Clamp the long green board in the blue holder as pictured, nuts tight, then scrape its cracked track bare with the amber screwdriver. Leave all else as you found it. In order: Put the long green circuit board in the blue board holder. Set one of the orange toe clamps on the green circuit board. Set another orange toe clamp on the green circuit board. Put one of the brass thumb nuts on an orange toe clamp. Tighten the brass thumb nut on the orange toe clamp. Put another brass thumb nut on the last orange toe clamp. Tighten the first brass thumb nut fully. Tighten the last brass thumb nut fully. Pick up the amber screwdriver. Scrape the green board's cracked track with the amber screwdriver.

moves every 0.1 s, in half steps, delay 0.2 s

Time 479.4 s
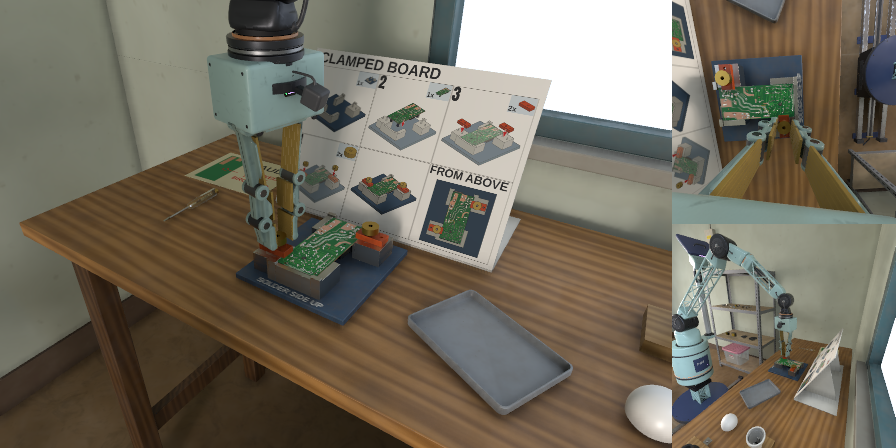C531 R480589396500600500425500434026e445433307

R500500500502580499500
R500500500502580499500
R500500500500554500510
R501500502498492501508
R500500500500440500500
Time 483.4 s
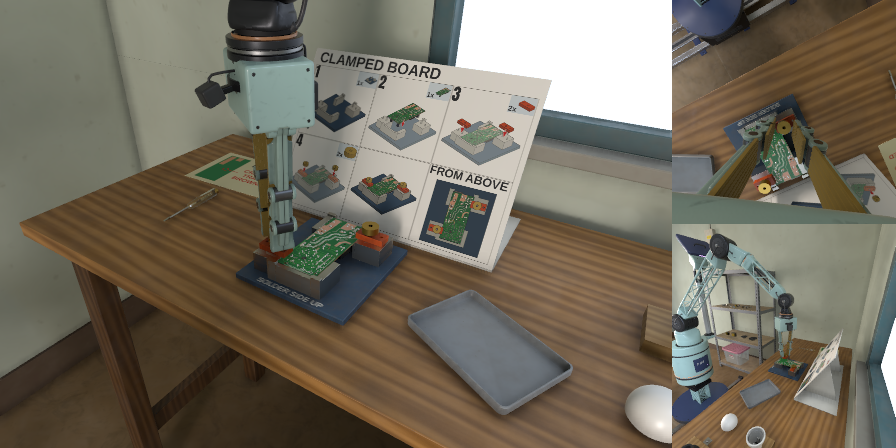C531 R480589396500600500454500589034e445433308

R500500500500462500500
R500500500500528500500
R500500500500570500500
R500500500500582500500
R500500500500582500500
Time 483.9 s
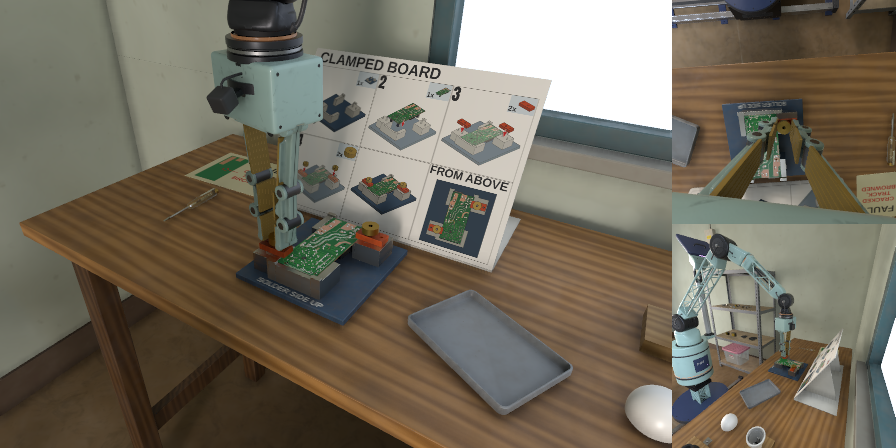C531 R480589396501600500434501575026e445433308

R500500500500582500500
R500500500500582500500
R500500500500580500500
R500500500500580500500
R500500500500580500500
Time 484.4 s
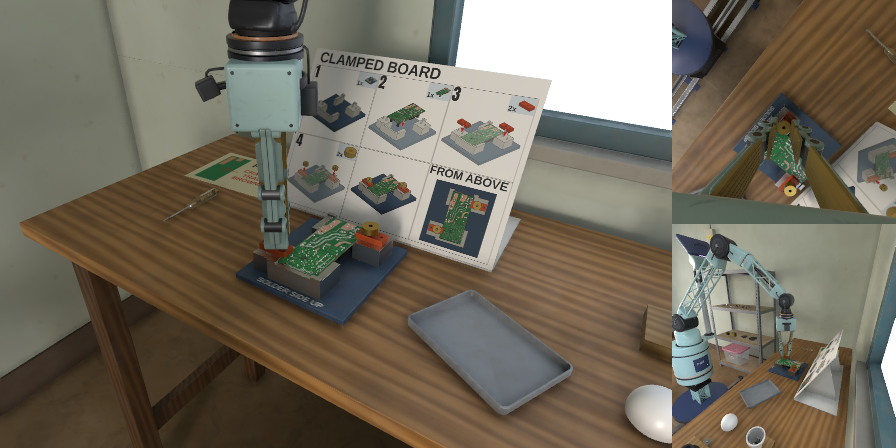C531 R480589396500600499506501600025e445434308

R500500500500580500500
R500500500500580500500
R500500500500582500500
R500500500500582500500
R500500500500580500500
